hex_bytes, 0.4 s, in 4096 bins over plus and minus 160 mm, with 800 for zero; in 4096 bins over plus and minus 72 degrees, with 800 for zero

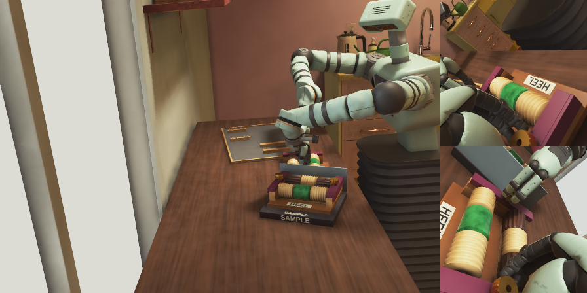R 253 558 1596, 0 100 0, -56 0 -83, 19, tips 11 23 104, 21 54 105, 5 54 105. L 230 556 1431, 1 100 0, -40 0 -92, 18, tips 13 -23 104, 21 -54 106, 5 -54 105. Base. Camera 625, -3 31 95, 100 8 0

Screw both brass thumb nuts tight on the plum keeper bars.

80B8047FC80A801CCFF69800800800800800800800800800800800800800800800F51800800800800800800800800800800800800
